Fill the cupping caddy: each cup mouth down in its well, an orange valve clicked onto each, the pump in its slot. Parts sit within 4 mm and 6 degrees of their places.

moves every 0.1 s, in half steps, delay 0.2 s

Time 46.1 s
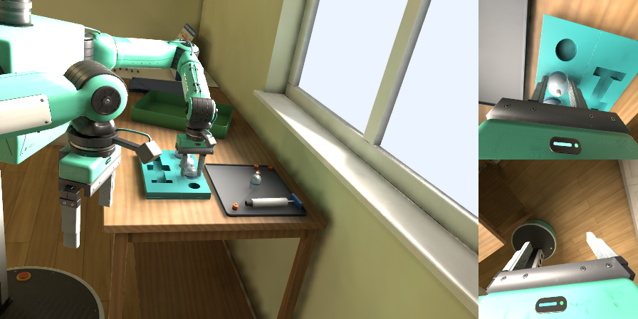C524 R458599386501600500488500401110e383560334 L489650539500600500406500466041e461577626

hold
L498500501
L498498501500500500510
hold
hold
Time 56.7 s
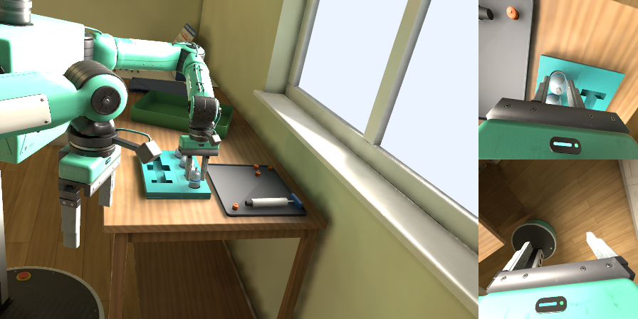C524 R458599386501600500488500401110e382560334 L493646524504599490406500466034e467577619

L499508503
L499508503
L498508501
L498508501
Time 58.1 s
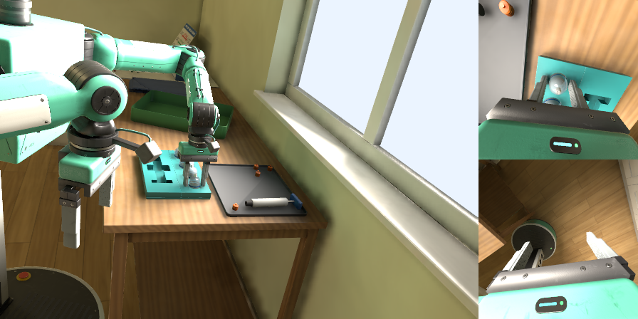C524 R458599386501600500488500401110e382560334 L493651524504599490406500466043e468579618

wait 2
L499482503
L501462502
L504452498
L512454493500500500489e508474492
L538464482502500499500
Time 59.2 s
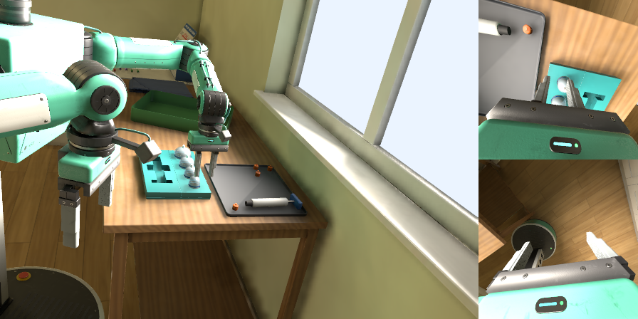C524 R458599386501600500488500401110e382560334 L502639520503600492406500466033e472574613

L576508464507500501500e538500424
L557518474504500500500e527506439
L534530484
L517530493
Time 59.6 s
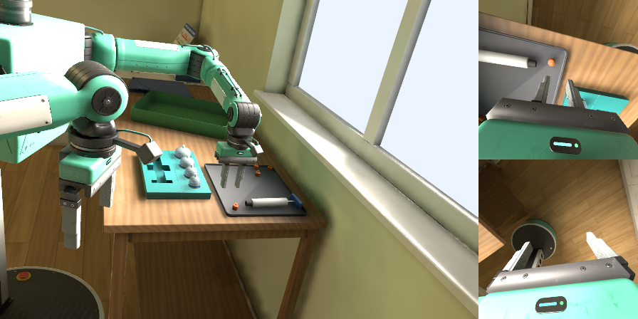C524 R458600386501600500488500401110e382560334 L521640510500600498406500466033e481574595

L504522500
L499510503
hold
hold
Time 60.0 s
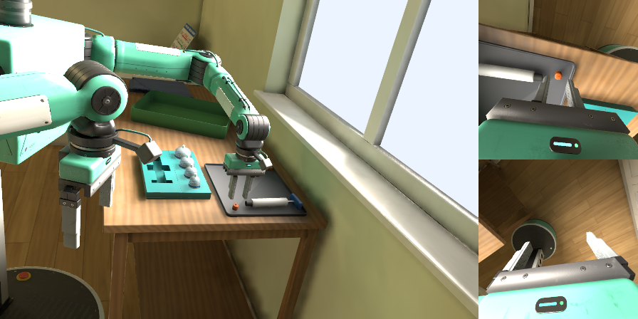C524 R458599386501600500488500401110e382560334 L526646508500600499406500466033e483576590

L499500503
hold
hold
L497508503502500499500
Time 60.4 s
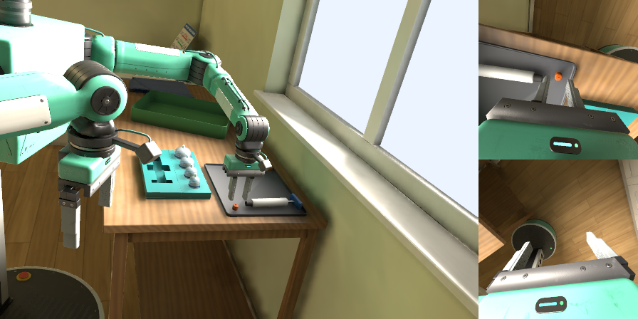C524 R458600386501600500488500401110e382560334 L526647508500600499406500466033e483577590

L496518502
L496528502
L499532503501500502500
L499528503
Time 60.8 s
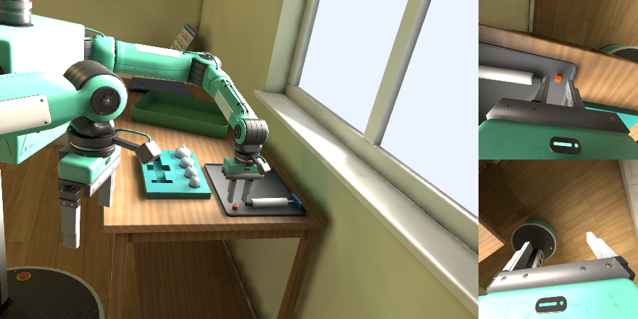C524 R458600386501600500488500401110e382560334 L526649508501600500406501467033e483578589

L498518501
L498508501
hold
hold
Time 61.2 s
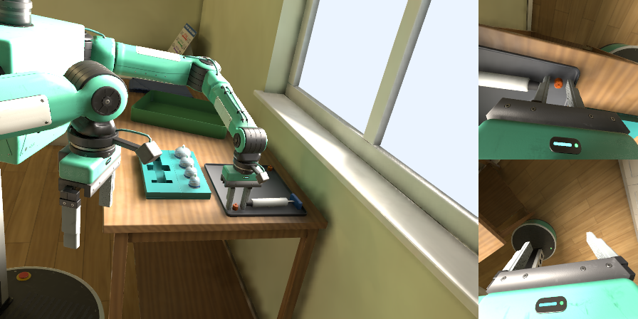C524 R458600386501600500488500401110e382560334 L526655508499600501406500467033e484581588

L499498503499500498467
hold
hold
hold
hold
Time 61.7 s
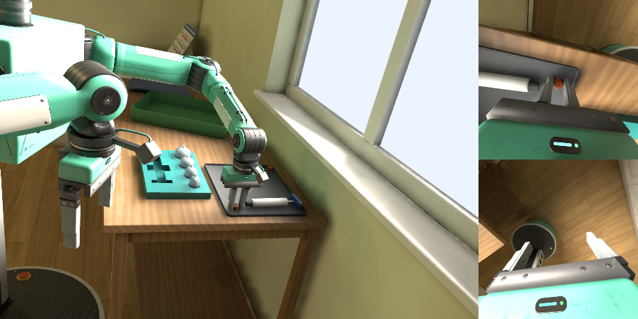C524 R458600386501600500488500401110e382560334 L526655508500600500406500467016e483581589

hold
L496480502
L495458504
L489440515e497466514
L478436531
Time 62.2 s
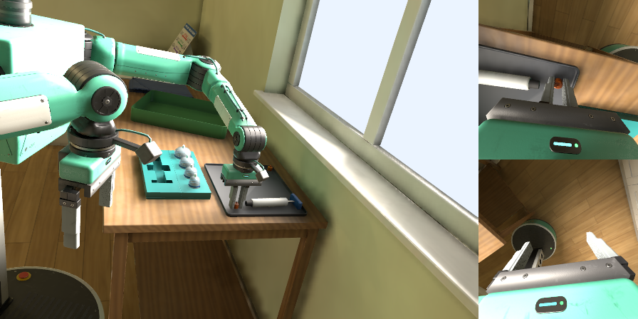C524 R458600386501600500488500401110e382560334 L526654508500600500406500467016e483581589

L461438553
L446448574
L436466587
L430476592e443484593
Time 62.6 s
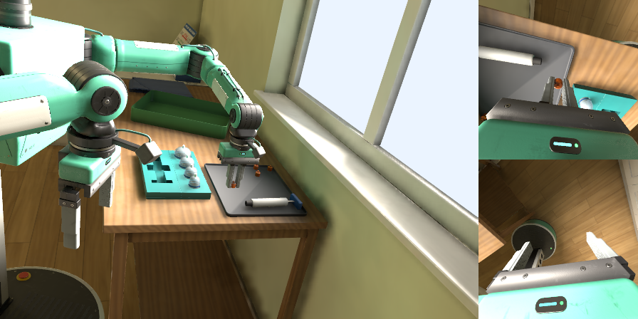C524 R458599386501600500488500401110e383561334 L520640517501600500406501467016e480573597

L427486595
L427492595
L426498598
L428498597
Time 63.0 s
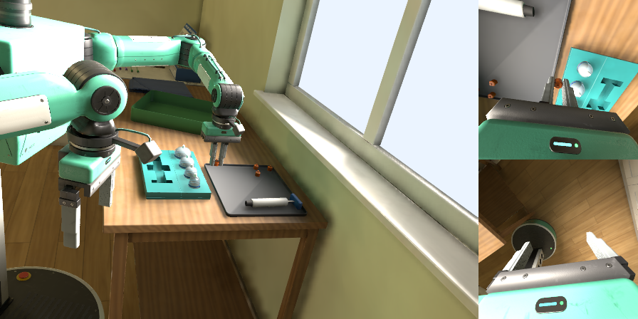C524 R458599386501600500488500401110e382560334 L507635534501600500406501467016e468570618

L429500594e408502577
L432500591499500503500e405498568
L440500579e411506556
L448498567e419512544
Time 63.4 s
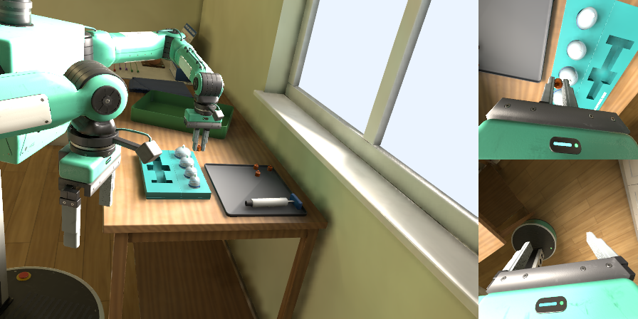C524 R458599386501600500488500401110e382560334 L490635558501600500406501467016e448571637

L459498554e435506531
L469502539e452502520
L481510523
L494514507
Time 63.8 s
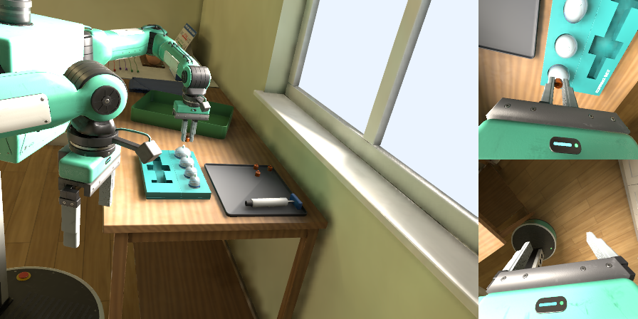C524 R458599386501600500488500401110e382560334 L479635571500600499406500466016e430572648

L498510501
hold
hold
hold
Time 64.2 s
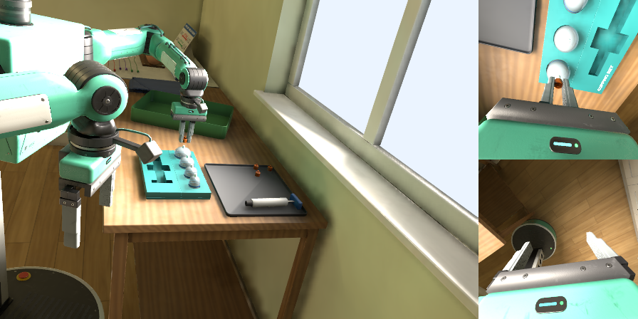C524 R458599386500600500488500401110e383560334 L478637573500600500406499466016e426573650

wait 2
L499500498
hold
L499498498
hold
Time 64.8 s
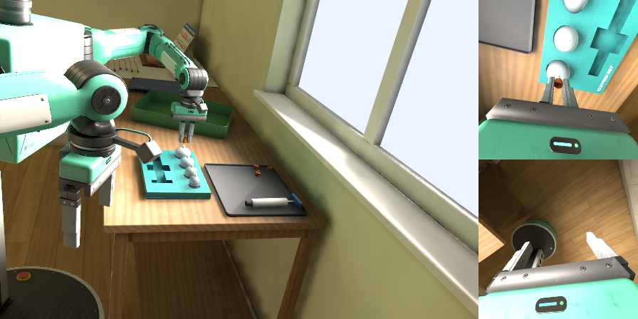C524 R458599386501600500488500401110e383560334 L478638573500600500406500467016e426573650

hold
hold
L496502502
L496506502
L496508502
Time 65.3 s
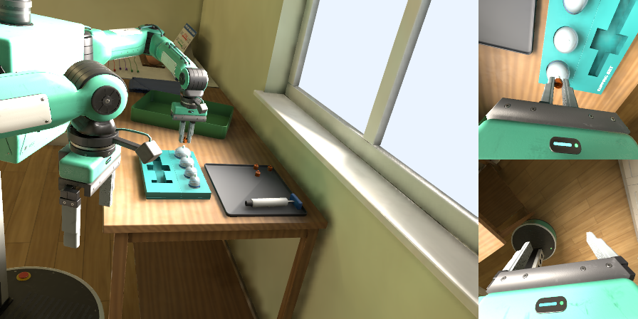C524 R458599386501600500488500401110e383560334 L478637573500600500406500466016e426573650

L498510501
L499510503
L500508500
L500508500
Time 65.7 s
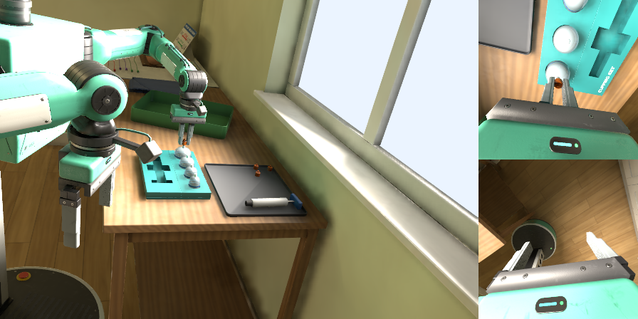C524 R458599386501600500488500401110e383560334 L478640573499600500406499466016e426573650

L498508501
L498506501
L498504501
hold
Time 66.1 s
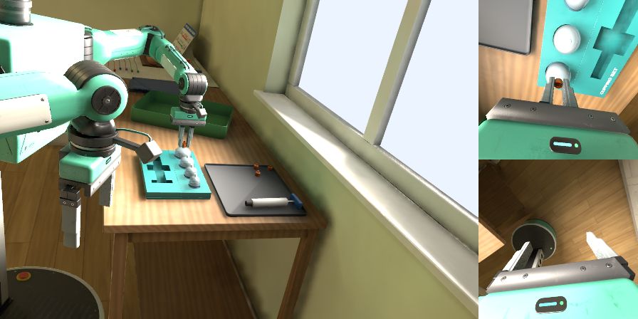C524 R458599386501600500488500401110e383560334 L478642573500600500406499466016e426574650

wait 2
L498502501
L498508501
L498512501
L498514501
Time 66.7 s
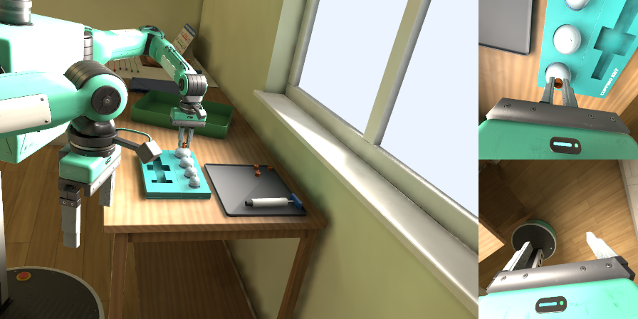C524 R458599386501600500488500401110e383560334 L478642573500600500406500466016e427574649

L498518501
L498520501
L498522501
hold
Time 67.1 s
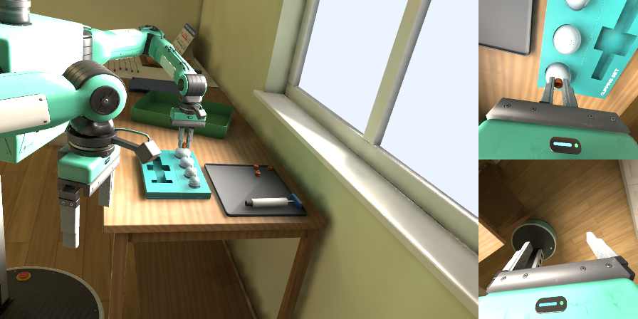C524 R457599386501600500488500401110e383559334 L478643573500600500406500466016e427574649

hold
L498510501
L498502501
L498500501
L498498501500500500510
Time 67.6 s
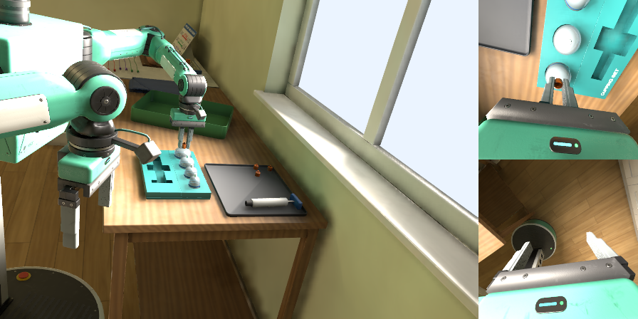C524 R458600386501600500488500401110e383560334 L478643573500600500406500467016e427574649

hold
hold
hold
hold
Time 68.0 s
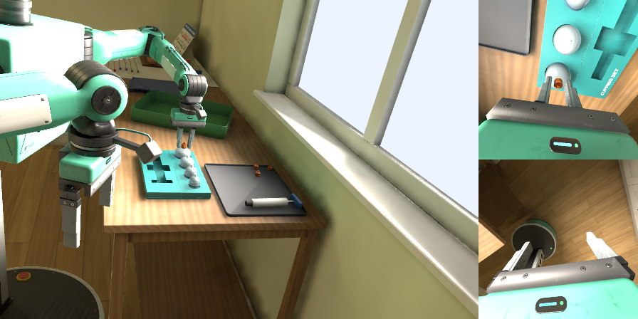C524 R458599386501600500488500401110e383560334 L478643573499600500406499467026e427574649

hold
L498482501
L500464500
L507462501
L517472504500500500507
L544486506
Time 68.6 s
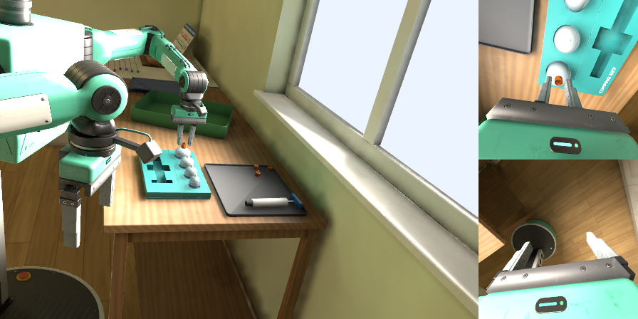C524 R458599386501600500488500401110e383560334 L478639573500600500406500466026e426574650

L571496510
L597500514e554490473
L613500518
L620498517
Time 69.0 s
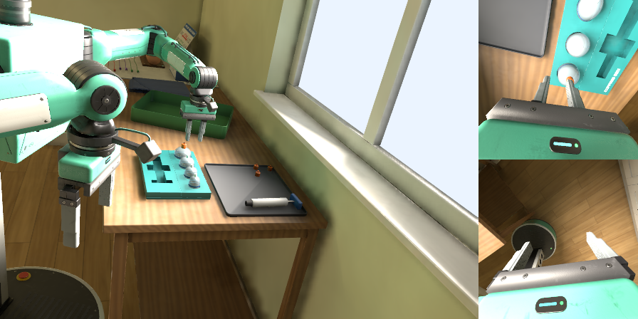C524 R458599386501600500488500401110e383560334 L488635574499600500406499467033e431573647

L622500517501500497500
L622504517e571496451
L620510517
L608516516
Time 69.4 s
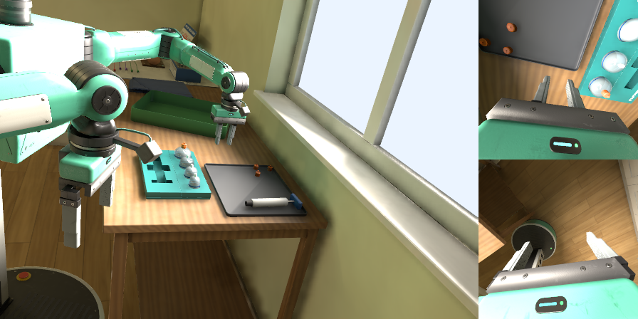C524 R458599386501600500488500401110e383560334 L514635578499600500406499466033e445572640

L592524514
L567532511
L544538508
L523534503
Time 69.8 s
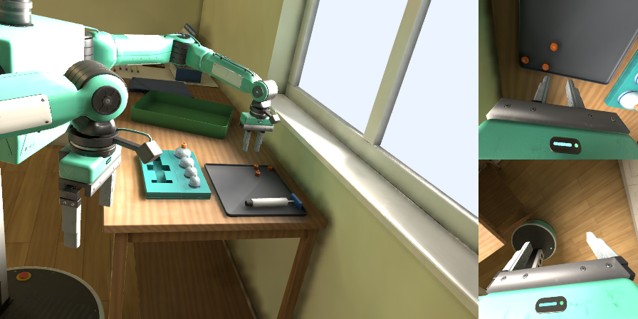C524 R458599386501600500488500401110e382560334 L538639581499600500406499466033e459573628

L505524502
L498510501
hold
hold
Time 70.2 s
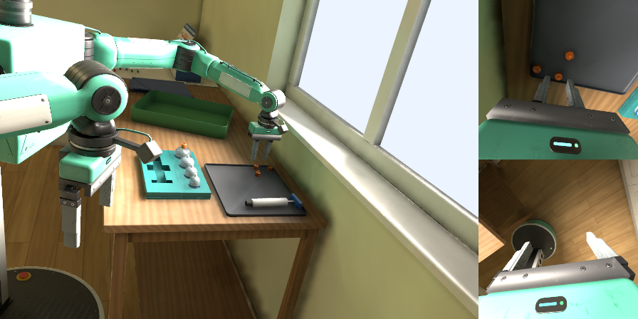C524 R458599386501600500488500401110e382560334 L545646582500600500406500466033e463576624

hold
L497508499e503498497
L496520500
L496530500
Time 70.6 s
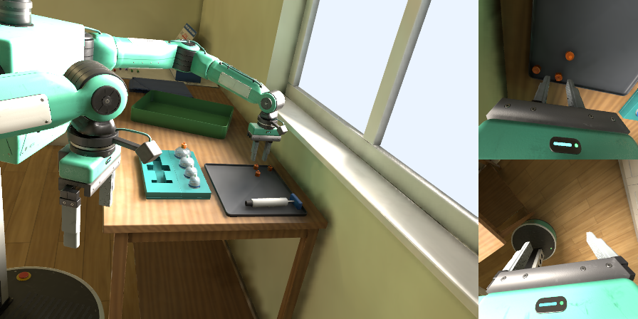C524 R458599386501600500488500401110e382560334 L545647582500600500406500466033e463576624

L498536501
L498530501
L497520499
hold
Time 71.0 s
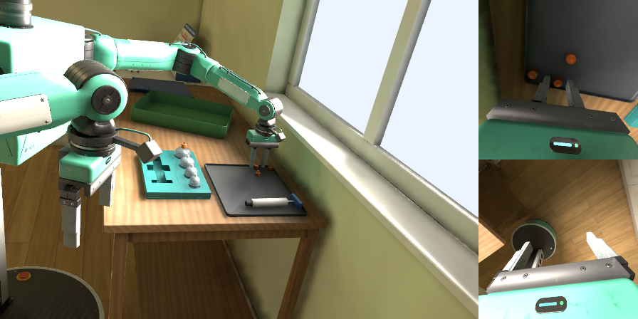C524 R458599386501600500488500401110e383561334 L544653582500600500406500466033e463578624

L498500501
L498498501500500500467
hold
hold
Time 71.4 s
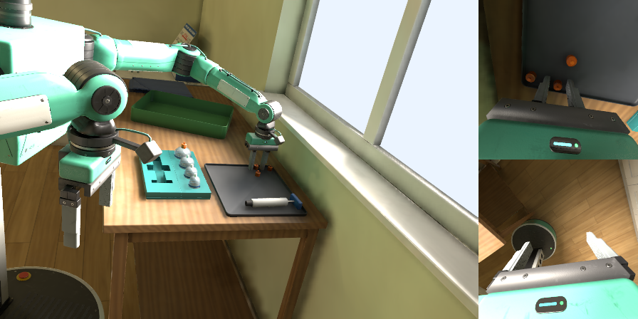C524 R458599386501600500488500401110e383561334 L544655582500600500406500466033e463580623

hold
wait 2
L498480501
L496460500
L485440495
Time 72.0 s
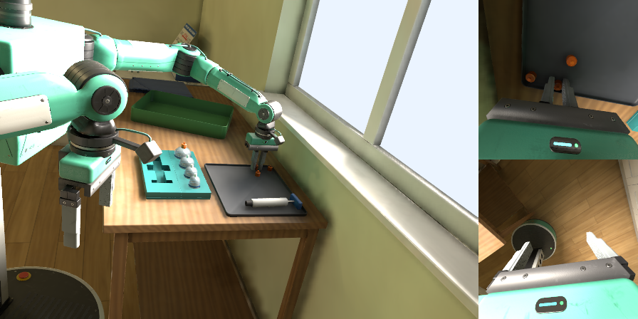C524 R458599386501600500488500401110e383561334 L544655582500600500406500466016e463580623

L471432488
L447436477
Re504500500 L423448467e471476529
L405462459e464478532
